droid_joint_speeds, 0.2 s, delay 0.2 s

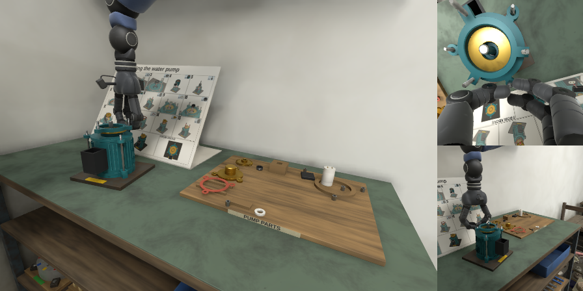R joints 87 25 -108 96 -71 -5 105, 752 -73 126, 0 0 -100, 57 82 0, 0, tips 0 -11 158, 15 13 160, -15 6 158. Torso joints 885. Base. Camera 141 -498 303, 93 20 -30, 22 -97 4

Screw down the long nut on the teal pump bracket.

[0.00, 0.00, 0.00, 0.00, 0.00, 0.00, -0.02, 0.95, 0.000, 0.000, 0.000, 0.000, 0.000, 0.000, 0.000, 0.000, 0.000, 0.000, 0.000, 0.000, 0.00]
